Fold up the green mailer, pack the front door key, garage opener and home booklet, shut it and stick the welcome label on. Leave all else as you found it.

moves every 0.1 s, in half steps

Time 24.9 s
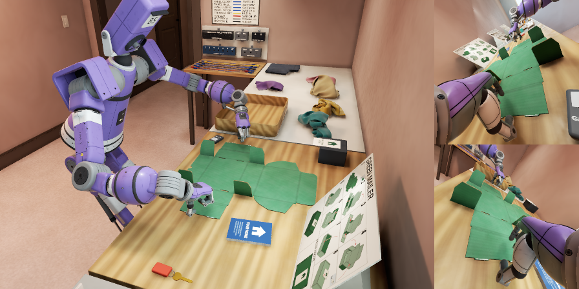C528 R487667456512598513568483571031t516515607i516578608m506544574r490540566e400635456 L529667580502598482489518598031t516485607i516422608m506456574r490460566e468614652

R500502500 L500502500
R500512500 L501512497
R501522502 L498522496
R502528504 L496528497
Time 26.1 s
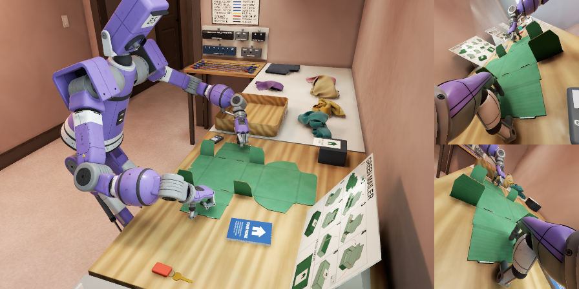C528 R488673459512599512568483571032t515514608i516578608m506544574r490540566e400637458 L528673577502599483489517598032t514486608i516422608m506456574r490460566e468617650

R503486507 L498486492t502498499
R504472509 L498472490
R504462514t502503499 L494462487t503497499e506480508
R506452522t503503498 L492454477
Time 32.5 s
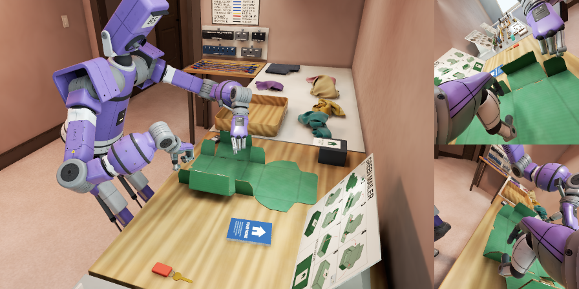C528 R468651497504600508548491587014t517526606i518567608m507543574r490540566e392631450 L519647514499600501507500600030t516484607i516422608m507456574r490460566e492610603

L500616487499498498500
L501620497
L499582503
L501536502
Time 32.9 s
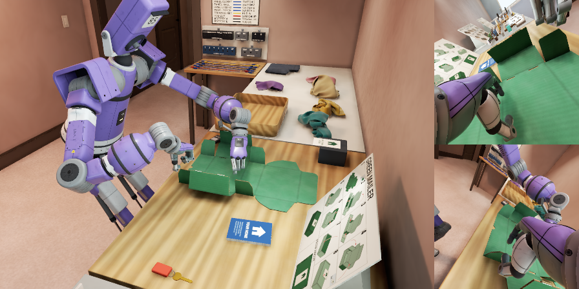C528 R468651497504600508548491587014t517526606i518567608m507543574r490540566e392631450 L519666513499600500506500600030t516484607i516422608m507456574r490460566e488619601

L500504500
hold
R502504499 L500502500
R503534501 L504524503
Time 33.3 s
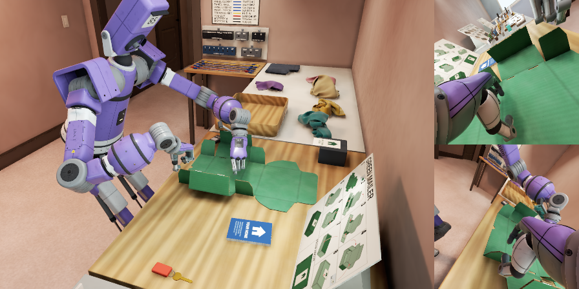C528 R468652497504600508548491587014t517526606i518567608m507543574r490540566e392631450 L519667513500600500506500600030t516484607i516422608m507456574r490460566e488619601

R505568502500498500500t500502500i500497500 L504548505500498500500
R504558503t500505500i500495500 L503548505
R501526502i500495500 L502532504
R500504500i500495500 L501520502
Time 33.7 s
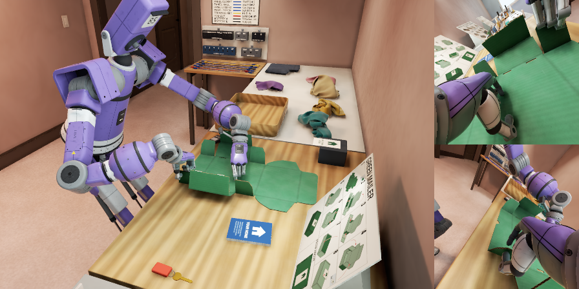C528 R468661498504600508547491588007t517531606i518563608m507543574r490540566e390634453 L519673514500600500505500600030t516484607i516421607m507456574r490460566e486622601

Rt500502500i501495500 L501526502
Ri501495500 L501528502
Rt500502500i501495500
Rt500503500i500495500 Lt500501501
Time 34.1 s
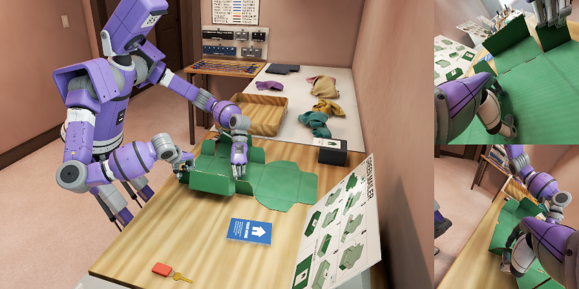C528 R468661498504600508547491588003t517533606i519557608m507543574r490540566e390634453 L520673514501600500505500600030t516484607i516421607m507456574r490460566e486622600

Rt500504500i500495500
Rt500499500i500499500 Lt499501501
Rt501503498i501497497m500500499r500500499 L498528501
Rt501508495i501493494m500500497r500500497 Lt499502501i500500501
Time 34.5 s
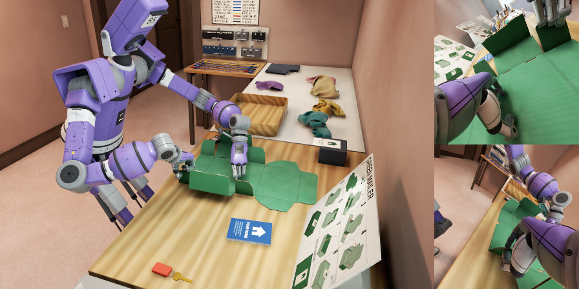C528 R468661498504600508547491588000t517534606i519553607m507543574r490540565e390634453 L520673514501600500505500600030t517484607i516422607m507456574r490460566e486622600

Rt502514493i503489492
R513494499496500502500t502514492i502490493m500500497r500500497
R525486497493500503500t502515492i502489494m500500497r500500497 Lt498501501
R538482496487500506500m500500497
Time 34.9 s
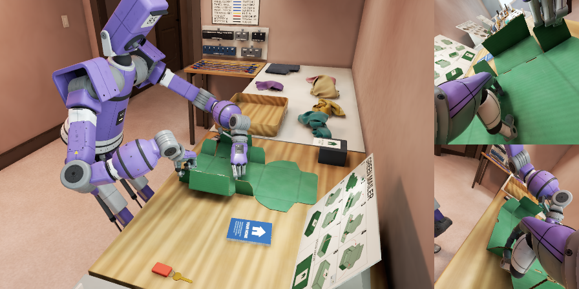C528 R471660498503600504547495588000t517536605i520551606m507544571r490540561e393633453 L520673513501600500505500600030t516484607i516422607m507456574r490460566e486622600

R547484491485500509500m500500497r500500497 Li500499501
R557488491481502511500i502489493m500500497r500501497
R565494492476502511500m500500497
R567504493475500512500 Lt502503501
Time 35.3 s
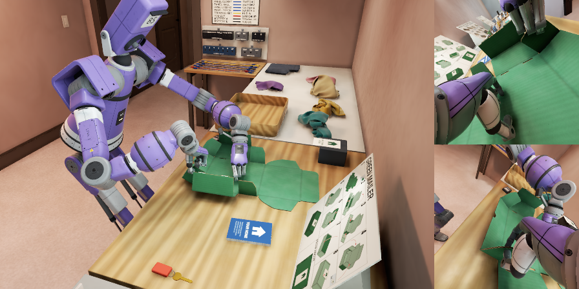C528 R481657496495599490546511588000t516536605i520551606m507544567r490541558e409631454 L520674513501600500505500600029t513483607i516422607m507456574r490460566e486622600

R563516493476500511500m500500497r500501498
R554526492480502509500 Li500499502
R543530493484502508500t503512494i502491494 Lt503503501
R529528495t502505498i501496498m500500501r500500501 Lt504504501
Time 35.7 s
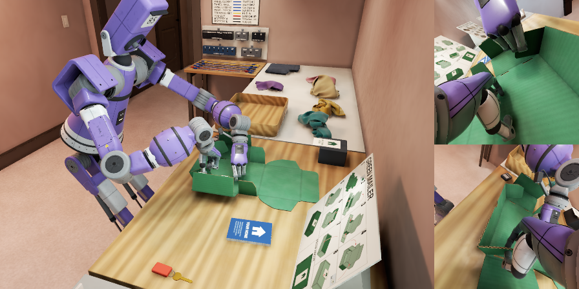C528 R491660495488597478545525586000t514535605i520551605m507544564r490542557e422629459 L520673513501600500505500600029t513484607i516422607m507456574r490460566e486622600

Rt501500500i500500501m500500502
R488504497507500497500t502499500i500501501r500499501 Lt504504501
R465492496518500491500t501498500i499503501 Lt505504501
R454488495525500488500t501497500i499503500
